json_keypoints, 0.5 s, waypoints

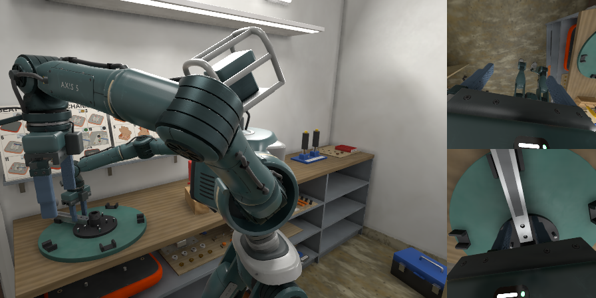R 579 -444 839, -1 -1 -100, -53 -85 1, 43. L 431 213 1202, 0 0 -100, 0 -100 0, 110. Base. Camera 267 729 1408, -25 -93 -25, -97 26 1
{"right": {"points": [580.0, -443.2, 959.3, 595.8, -417.4, 839.1, 562.8, -470.7, 839.6]}, "left": {"points": [430.8, 213.3, 1321.7, 430.7, 148.3, 1201.7, 430.7, 278.3, 1201.7]}, "base": [0.0, 0.0, 0.000]}

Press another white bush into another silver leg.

{"right": {"points": [570.1, -365.1, 1005.5, 594.8, -346.9, 885.3, 551.6, -392.5, 886.0]}, "left": {"points": [430.4, 213.1, 1322.0, 430.5, 148.1, 1202.1, 430.4, 278.1, 1202.0]}}
